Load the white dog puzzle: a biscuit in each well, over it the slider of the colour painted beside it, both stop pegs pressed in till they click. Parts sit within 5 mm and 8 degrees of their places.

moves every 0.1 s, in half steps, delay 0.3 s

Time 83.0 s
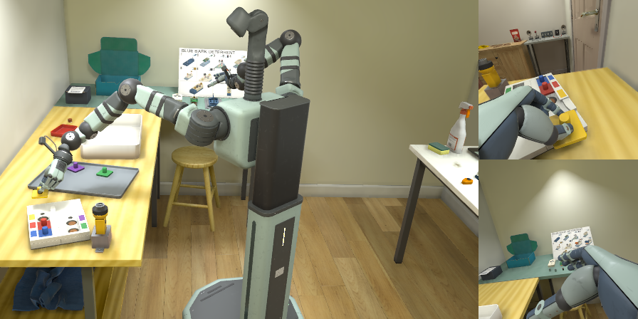C524 R478647795415542531525480595081t513490603i518589604m503590605r489590602e558590762 L342704625442577472456500590004t512473604i513448605m505463553r492465548e413626672

L502498500
hold
L502500499500498500500
L504514499504490501500
L507528498508482502500
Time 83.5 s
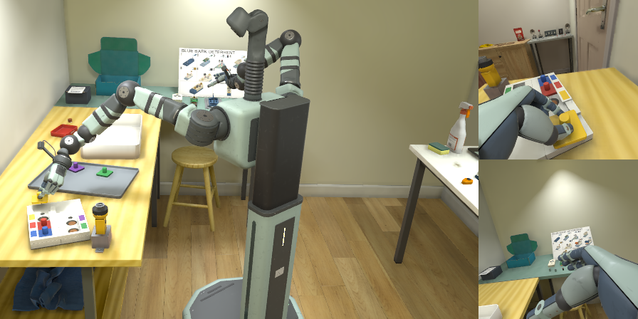C524 R478647795415542531525480595081t513490603i518589604m503590605r489590602e558590762 L343706622443577471455500589004t512473604i513448605m505463553r492465548e411628670

L508530492506486501500
L510520484
L515508473
L522500462
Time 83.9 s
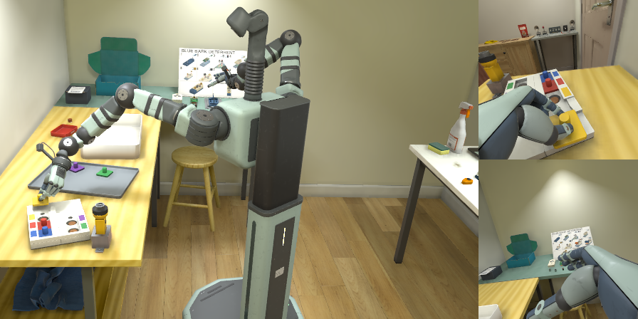C524 R478647795415542531525480595081t513490603i518589604m503590605r489590602e558590762 L343709621444577469449498586004t512473604i513448605m505463553r492465548e410631668

L527498449e496484483
L527498441
L529498441
L527498449
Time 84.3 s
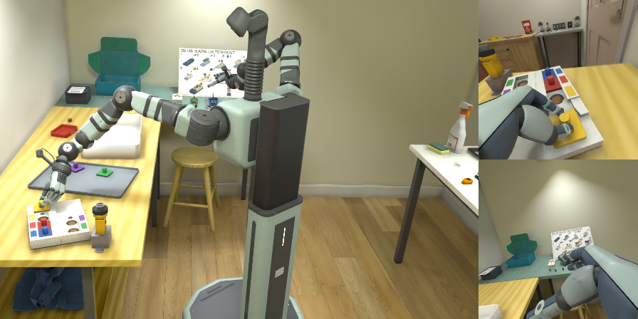C524 R478647795415542531525480595081t513490603i518589604m503590605r489590602e558590762 L346712616445577469447497585004t512473604i513449605m505463553r492465548e409631665

L520498460500498500500
L515498473
L510498486
hold
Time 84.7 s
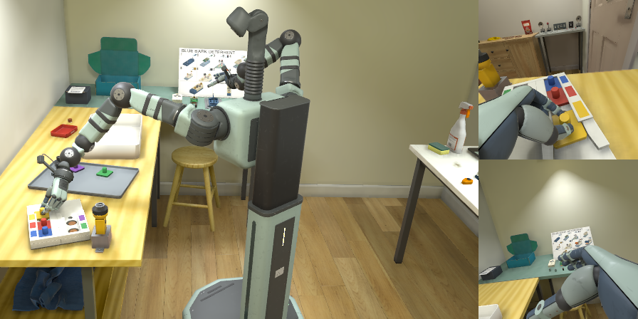C524 R478646795415542531525480595081t513490603i518589604m503590605r489590602e558590762 L351712603445577469447497585005t513473604i513449605m505463553r492465548e408626659

hold
hold
L502496499t502487496i502511496m500499500r500499499
Lt501495499i501504499m500499500r500499500
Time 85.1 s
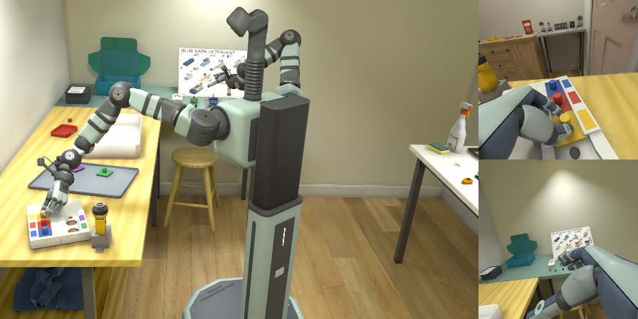C524 R478647795415542531525480595081t513490603i518589604m503590605r489590602e558590762 L352712601445577468447497585005t512473604i513449605m505463553r492465548e408626658

L502496499t500501500i500499500m500501500r500501500
Lm500501500r500501501
Li500499500
Lt500500499i500499500
L502496500t500502500i499497500
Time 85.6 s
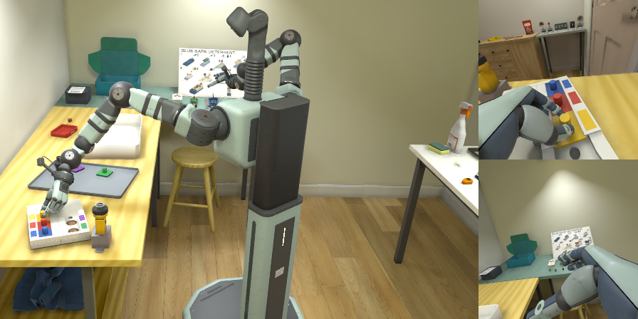C524 R478646795415542531525480595081t513490603i518589604m503590605r489590602e558590762 L353712601445577468446497584008t512476605i513448605m505463553r492465548e408626658

L502492500t500506500i499493500m500500502r500501502
L504474501t501510500i500490500m500500506r500501504
L506456508502502500500t500508500i500492500m500500507r500501505
L512444528500512500500t500504500r500501505
L517446547500522500500i500498500m500500504
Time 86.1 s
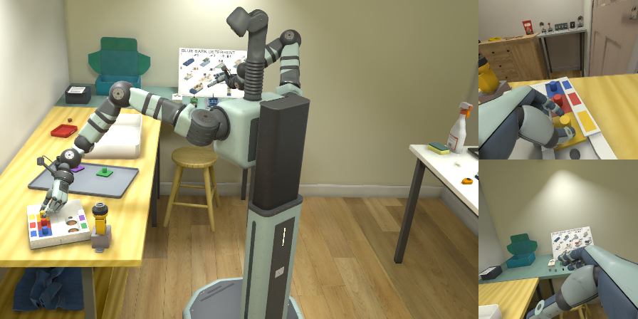C524 R478646795415542531525480595081t513490603i518589604m503590605r489590602e558590762 L353711601445577468446497584014t512480605i512443605m505463554r492465549e408625658

L522462561500530500500r500500502
L523484565498534500500
L523498565498538500500e529478542
L520502561500538500500
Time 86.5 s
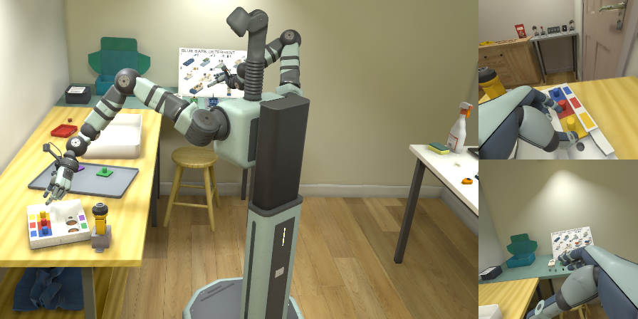C524 R478647795415542531525480595081t513490603i518589604m503590605r489590602e558590762 L355700610441577476459497591023t512486605i513436605m505464562r492467555e415612662

L519502558500536500500
L520502554499536498500
L520502554499536498500
L518500552500538500500
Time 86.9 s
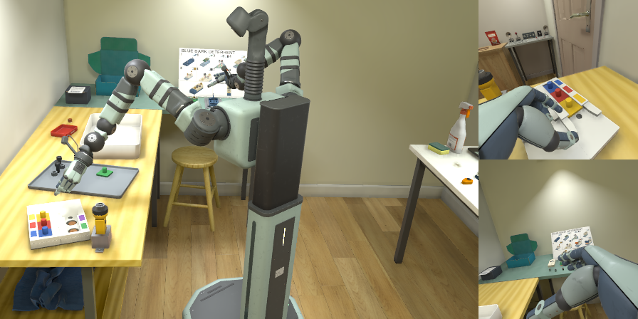C524 R478647795415542531525480595081t513490603i518589604m503590605r489590602e558590762 L359700623437577492485498599023t512486605i513436605m505464562r492466555e420607669

L517500549500536500500
L517502549498536500500
L517502549498538500500
L517502547500536498500
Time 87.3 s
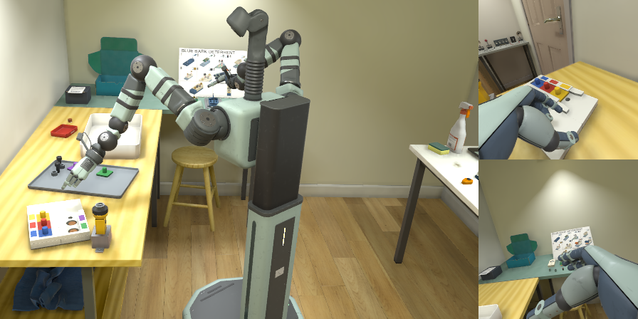C524 R478647795415542531525480595081t513490603i518589604m503590605r489590602e558590762 L363700635438578508512499599023t512486605i513436605m505464562r492466555e425605674

L515500547500536498500
L515500549500538500500
L515500549500538500500
L515502549498536500500
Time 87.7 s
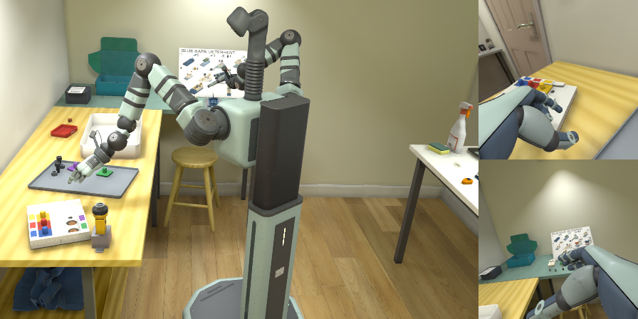C524 R478647795415542531525480595081t513490603i518589604m503590605r489590602e558590762 L366701646443579524538500593023t512486605i513436605m505464562r492466555e427603676

L515502549498536500500
L514500551500538500500
L516500551500536498500
L516502553500536498500
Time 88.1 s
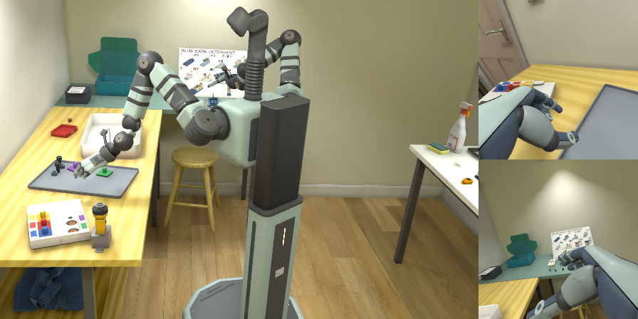C524 R478647795415542531525480595081t513490603i518589604m503590605r489590602e558590762 L369701656450579535559501581023t512486605i513436605m505464562r492466555e429602676

L517502558500538500500
L516502560498538500500
L517502564499536498500
L519502566500536498500
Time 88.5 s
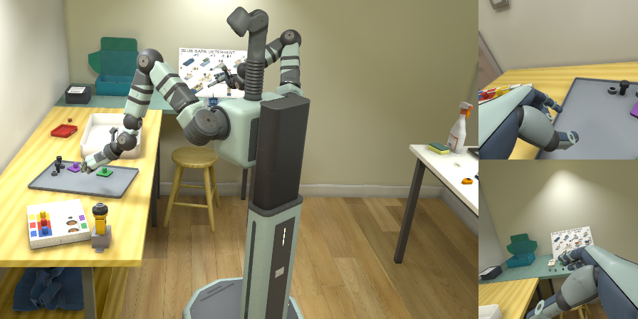C524 R478647795415542531525480595081t513490603i518589604m503590605r489590602e558590762 L373702669464580548581501559023t512486605i513436605m505464562r492466555e429599673

L520504569500534500500e501502502
L519508564498530500500e502508515
L516514551498518500500
L511516531500508500500
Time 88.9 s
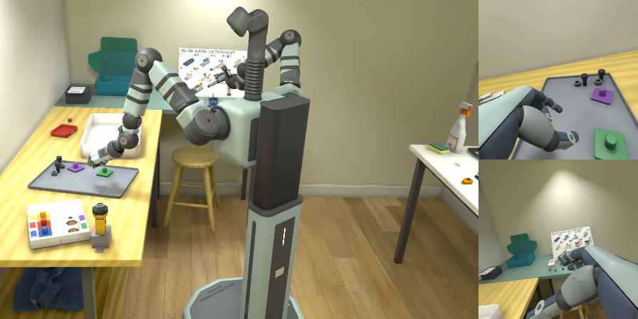C524 R478647795415542531525480595081t513490603i518589604m503590605r489590602e558590762 L377703684478580555593501537023t512486605i513436605m505464562r492466555e429598671

L507512514
L501504502
hold
hold
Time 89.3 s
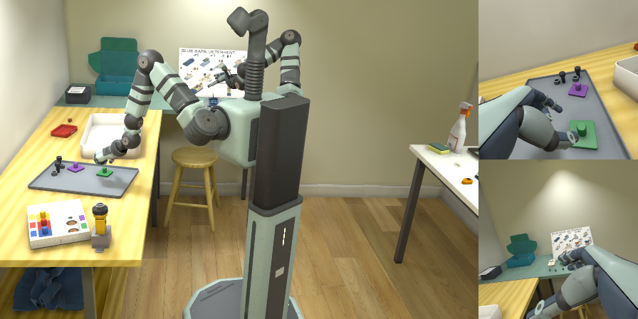C524 R478647795415542531525480595081t513490603i518589604m503590605r489590602e558590762 L379706692483581556596501528023t512486605i513436605m505464562r492466555e429601675

L497512512t500498500i500501500
L494528525500498498500t500494500i500505500
L491538527
L493540521t500495500i500505500
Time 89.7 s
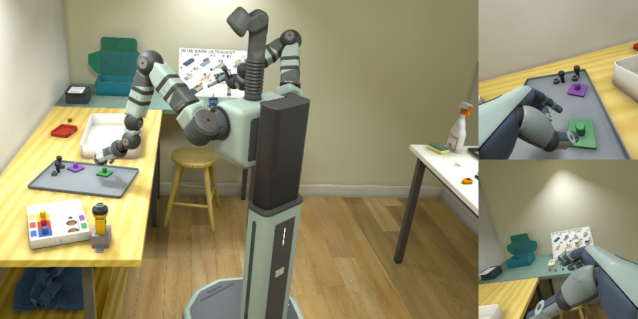C524 R478646795415542531525480595081t513490603i518589604m503590605r489590602e558590762 L379706692483581557596500528023t512486605i513436605m505464562r492466555e429601675

L498532510t500495500i500505500
L501522502t500495500i500505500
L502510499t500495500i500505500
Lt500495500i500505500
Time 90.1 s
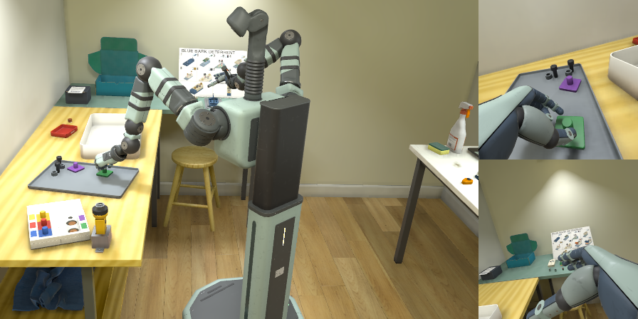C524 R478647795415542531525480595081t513490603i518589604m503590605r489590602e558590762 L378714698483581557596499529014t513480605i513441605m506464562r492466555e427608680

Lt500495500i500505500
Lt500499500i500501500
Lt500493498i501507498m500500499
Lt501487495i502513495m500500497r500500498
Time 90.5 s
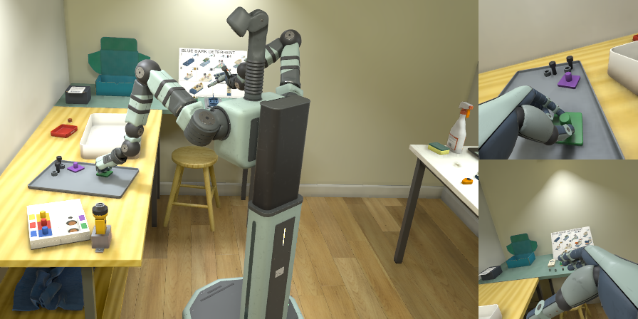C524 R478647795415542531525480595081t513490603i518589604m503590605r489590602e558590762 L378716698483581557596500529006t513474605i513447606m506464562r492466555e426611681

Lt502483493i503517493
L500494498t502484494i503516494m500500497r500500497
L500476498t502483494i503516494m500500497
L501454496500498500500r500500498
L501440486500488500500m500500497r500500498
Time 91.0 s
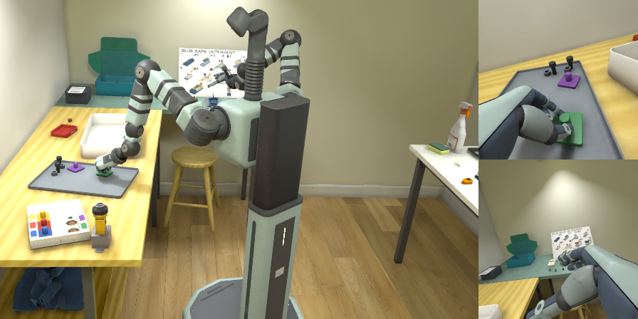C524 R478647795415542531525480595081t513490603i518589604m503590605r489590602e558590762 L378716698483581556596499529004t513473604i513449605m506464560r492466553e426611681

L500438473500476500500e545454503
L499452461500466500500m500500497r500500498e542470514
L499472454500462500500e531486518
L497488452500462500500r500499498e518500519
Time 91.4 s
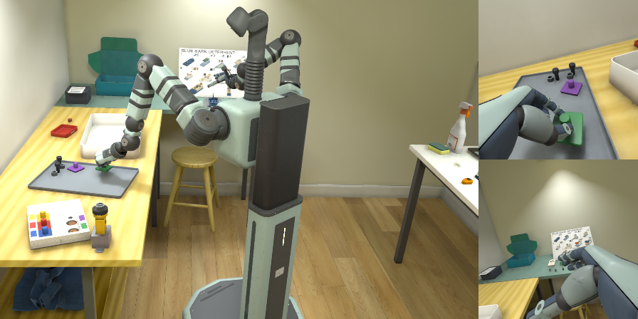C524 R478647795415542531525480595081t513490603i518589604m503590605r489590602e558590762 L377709696481581556595499532004t512473604i514449605m506463557r492466551e429604679

L495496452500462500500m500499499e514508520
L497498452500462500500e511512521
L497500452498460501500e507512520
L498500456498460500500t503483494r500499499
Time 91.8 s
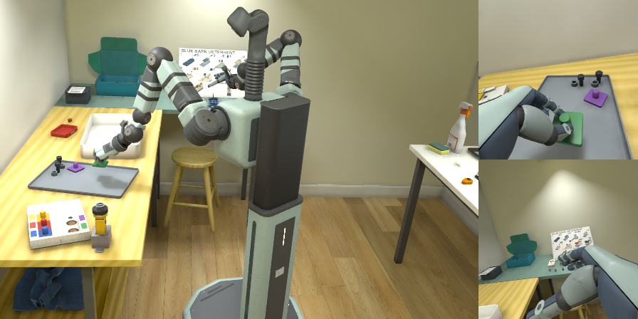C524 R478647795415542531525480595081t513490603i518589604m503590605r489590602e558590762 L376702687468581549583499556004t512473604i514449605m506463554r492466549e436599682

L497500460500462500500
L497500460500462500500
L497502460500462500500
L497500460500460500500
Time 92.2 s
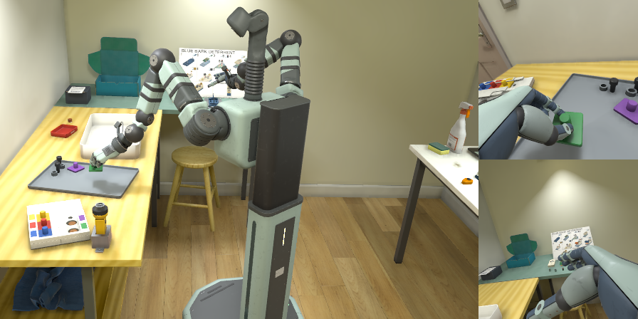C524 R478647795415542531525480595081t513490603i518589604m503590605r489590602e558590762 L375702677455581538564500577005t513473604i514449605m506462553r492465548e438601685

L497500460500460500500
L497500460498462500500
L495500462498462500500
L495500462500462500500
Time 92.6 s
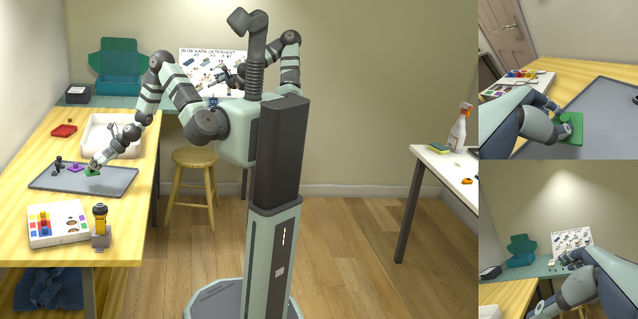C524 R478647795415542531525480595081t513490603i518589604m503590605r489590602e558590762 L374702668445581522536499593005t513473604i514449605m506462553r492464547e437603686

L497500462500462500500
L497500462500462500500
L497500462500462500500
L495500462500462500500
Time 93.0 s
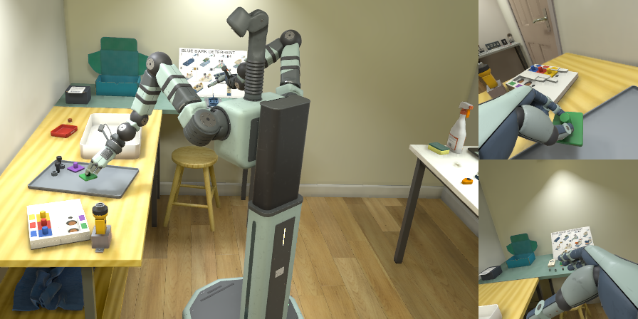C524 R478647795415542531525480595081t513490603i518589604m503590605r489590602e558590762 L373702659442581506509499600005t513473604i514449605m506462553r492464547e433605685

L495500460498460500500
L495500460498460500500
L495500460500462502500
L494500457500462502500
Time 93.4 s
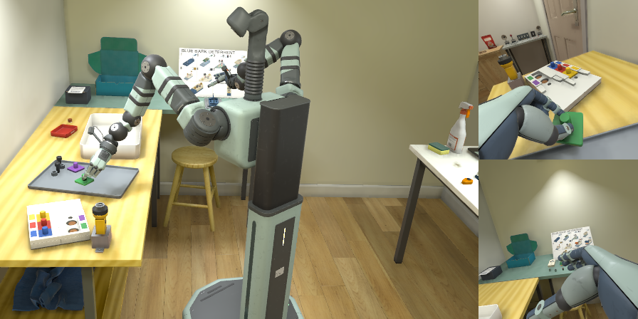C524 R478647795415542531525480595081t513490603i518589604m503590605r489590602e558590762 L372702652442581491484499599005t513473604i514449605m506462553r492464547e430607683

L494498455500462500500
L494498455500462500500
L493500453500462500500
L492500451500462500500
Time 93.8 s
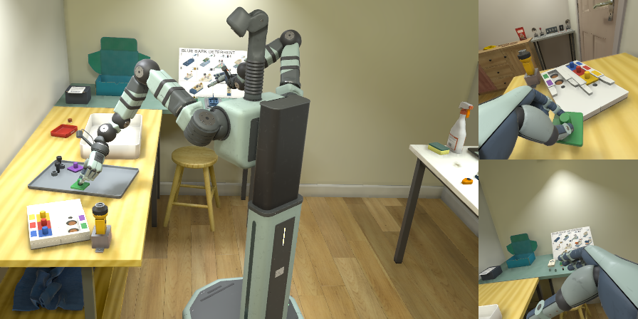C524 R478647795415542531525480595081t513490603i518589604m503590605r489590602e558590762 L371703643447581475457500590005t513473604i514449605m506462553r492464547e424611679

L493500447500462500500
L493502443500464500500
L493504443500466500500
L497504462500478500500
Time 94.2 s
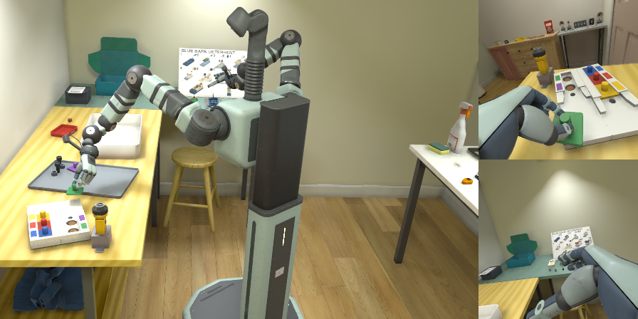C524 R478647795415542531525480595081t513490603i518589604m503590605r489590602e558590762 L369703631458581460430500572005t513473604i514449605m506462553r492464547e417617673

L499500485
hold
L504496501
hold
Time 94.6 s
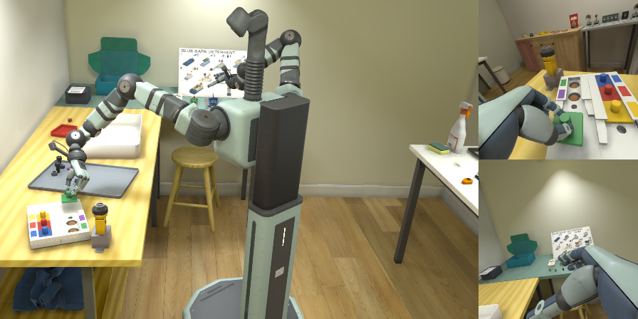C524 R478646795415542531525480595081t513490603i518589604m503590605r489590602e558590762 L368704622467581452418500557005t513473604i514449605m506462553r492464547e413622668

hold
L499508487498500501500
L497514477
L498510481
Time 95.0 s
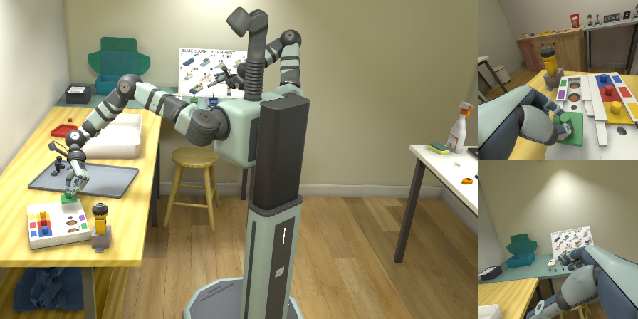C524 R478647795415542531525480595081t513490603i518589604m503590605r489590602e558590762 L368704622467581452418500557005t513473604i514449605m506462553r492464547e413622668

Lt504483494m500500499
hold
hold
hold
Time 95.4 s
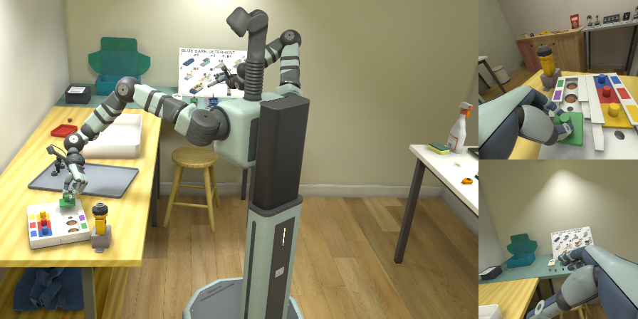C524 R478646795415542531525480595081t513490603i518589604m503590605r489590602e558590762 L367706619467581451418500557005t513473604i514449605m506462553r492464547e412624667

hold
L504500501
hold
Lt501483494
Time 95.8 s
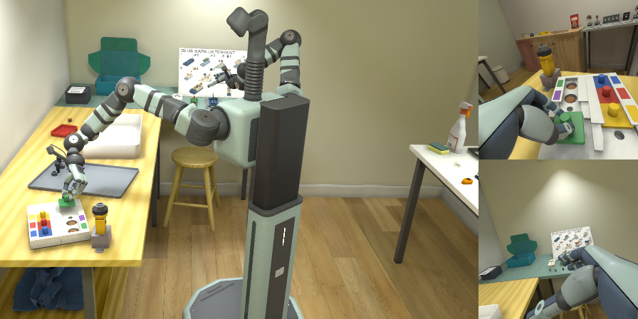C524 R478647795415542531525480595081t513490603i518589604m503590605r489590602e558590762 L367706619466581451418500557005t515473604i514449605m506462552r492464547e412624667

hold
hold
L504514499499502494500
L505528497499504489500
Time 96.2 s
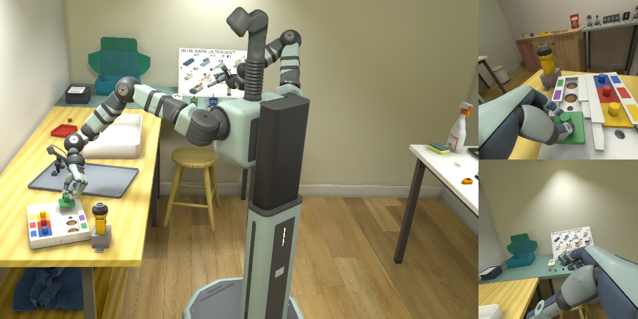C524 R478647795415542531525480595081t513490603i518589604m503590605r489590602e558590762 L367706619466581451418500557005t515473604i514449605m506462552r492464547e412624667

L506530491500504492500
L510522486
L516510477
L520502468t500483494
